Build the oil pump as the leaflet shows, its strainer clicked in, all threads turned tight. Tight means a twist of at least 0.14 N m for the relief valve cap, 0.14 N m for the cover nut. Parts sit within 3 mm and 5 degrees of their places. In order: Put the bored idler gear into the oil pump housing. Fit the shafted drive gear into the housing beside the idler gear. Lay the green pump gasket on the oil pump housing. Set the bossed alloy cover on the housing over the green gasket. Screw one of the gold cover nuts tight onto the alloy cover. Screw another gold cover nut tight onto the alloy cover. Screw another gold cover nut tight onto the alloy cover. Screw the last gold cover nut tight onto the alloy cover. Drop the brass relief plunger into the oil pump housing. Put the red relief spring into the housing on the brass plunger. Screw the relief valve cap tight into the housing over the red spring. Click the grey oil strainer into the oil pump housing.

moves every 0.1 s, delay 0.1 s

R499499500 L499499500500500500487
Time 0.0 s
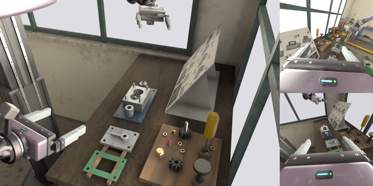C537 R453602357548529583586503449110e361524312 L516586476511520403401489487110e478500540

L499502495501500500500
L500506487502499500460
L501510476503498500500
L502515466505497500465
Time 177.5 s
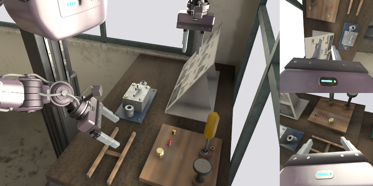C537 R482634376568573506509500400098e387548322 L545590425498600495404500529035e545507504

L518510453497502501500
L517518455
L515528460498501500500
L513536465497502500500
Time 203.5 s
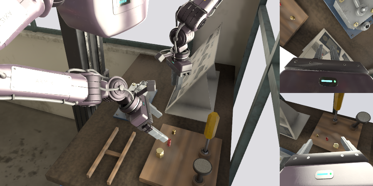C537 R519634382568573506509500400098e423548328 L536634438500600500462500593025e586529479

hold
B494494500
B483484500
B472474500
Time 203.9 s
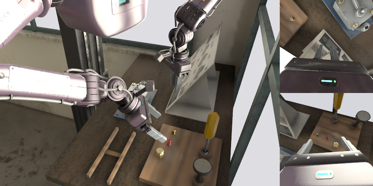C537 R517634382568573506509500400098e422548328 L535634438499600500462500593025e585529479

B465467500
B461463500
B461464500
B466469500
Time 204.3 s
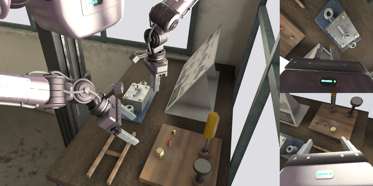C537 R493634379568573506509500400098e401548325 L511633435500600500462500593025e565529476

B476477500
B487487500
hold
hold
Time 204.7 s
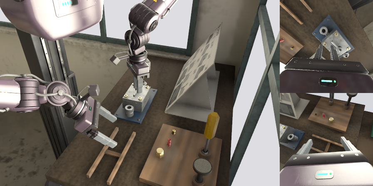C537 R481634377568573506509500400098e387548322 L498634433501600500462500593025e549529475

hold
hold
hold
hold
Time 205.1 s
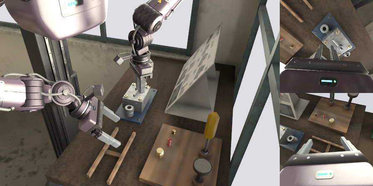C537 R482634377568573506509500400098e387548323 L500634433500600500462500593025e550529474

hold
hold
hold
hold
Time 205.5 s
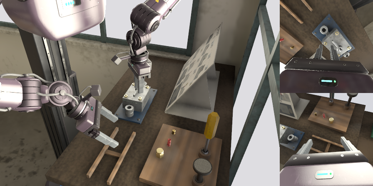C537 R482634377568573506509500400098e386548323 L499634433500600500462500593025e550529474

L500501501500477500497
L500503501499454500500
L500504500499447500500
L501504500500446500500
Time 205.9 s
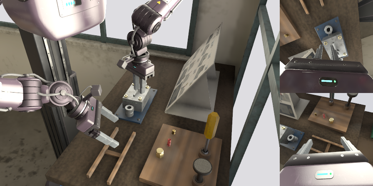C537 R482634377568573506509500400098e386548323 L500635433500600500419500559022e550533477

L501504501500446500500e498510504
L501504501500446500500
L501504500500446500500
L500504501500446500500
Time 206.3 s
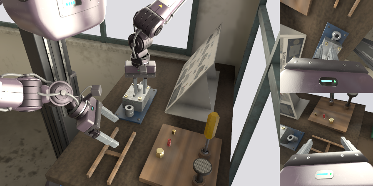C537 R482634377568573506509500400098e386548323 L500637433500600500401500489022e550537479

L500503501500446499500
L500503500500446499500e499509503
L500504501500445500500
L499504501500445500500
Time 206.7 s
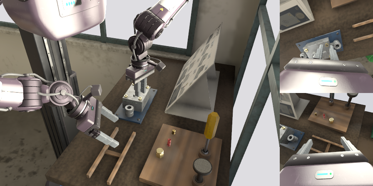C537 R482634377568573506509500400098e386548323 L501639433500600500441500419022e549542481

L499504501500446500500
L500504501500446500500e498508505
L500504501500446500500e498507504
L499504501500446500500e497509504
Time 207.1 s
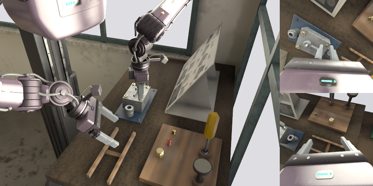C537 R482634377568573506509500400098e386548323 L501641433500600500531500405022e547548485

L499504501500446500500e497509505
L499504501500446500500e499502500
L500504501500446500500e500499498
L500503500500449500500
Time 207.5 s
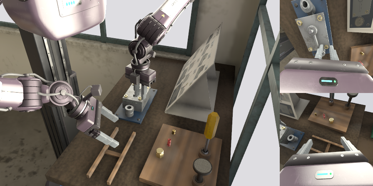C537 R482634377568573506509500400098e386548323 L501643433500600500586500450022e547550486

L499504501500469500500
L499505501500490499478
hold
L499500501500500500500
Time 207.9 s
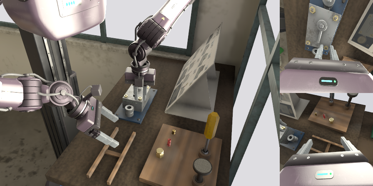C537 R482634377568573506509500400098e386548323 L501644433501600500599500486022e546552486

hold
hold
hold
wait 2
L501500501500524500500
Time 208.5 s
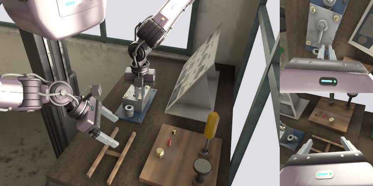C537 R482634377568573506509500400098e386548323 L500645433500600500599500486012e546552486

L501500501500548500500
L500500501500555500500e504489492
L500500501500556500500
L500500501500557500500
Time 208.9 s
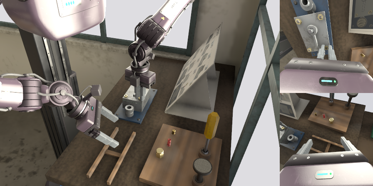C537 R482634377568573506509500400098e386548322 L500645433500600500576500435012e547549484

L500500501499556500500
L500500501499555500500e503488493
L500500501500555500500
L499500501500556499500
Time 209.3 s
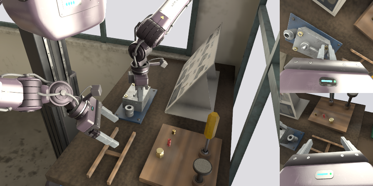C537 R482634377568573506509500400098e387548323 L500645433500600500500500400012e548545481

L499500502500556499500
L499500502500556500500e502487490
L499500502500556500500
L500500502500556500500
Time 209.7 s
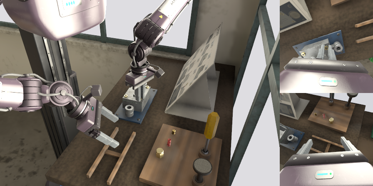C537 R482634377568573506509500400098e386548323 L500645432500600500424500435012e549540476

L500500502500555500500
L500500503500555500500e500495496
L500500503500556500500
L500500503500556500500e500500501
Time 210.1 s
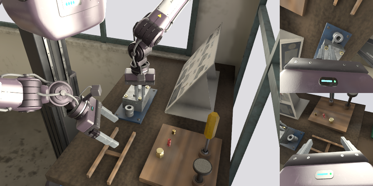C537 R482634377568573506509500400098e386548323 L500645432500600500401500514012e549536473

L501500503500556500500
L501500503500555500500e500501503
L501500503501556499500
L501500502500556499500
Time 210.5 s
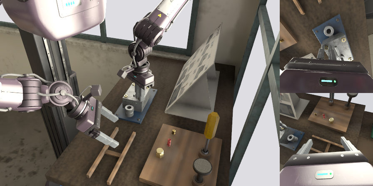C537 R482634377568573506509500400098e386548323 L500645432500600499446500584012e549535473

L501500502500552499500
L501500502500531499500
L501500502500510500500
hold
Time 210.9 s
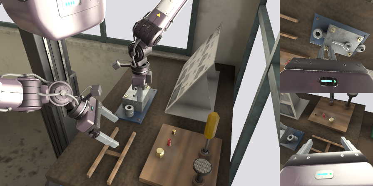C537 R482634377568573506509500400098e386548323 L500645433500600499513501599012e549531469

hold
L500500501500500500500
hold
hold
hold
L500500501500500500500
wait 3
L500500501500500500510
L500500501500500500508
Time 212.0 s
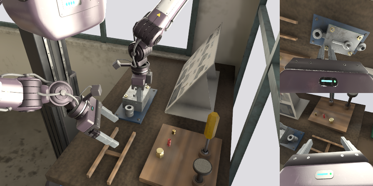C537 R482634377568573506509500400098e386548323 L500645433499600500515501599012e549531469

hold
hold
hold
L499499501500484500500
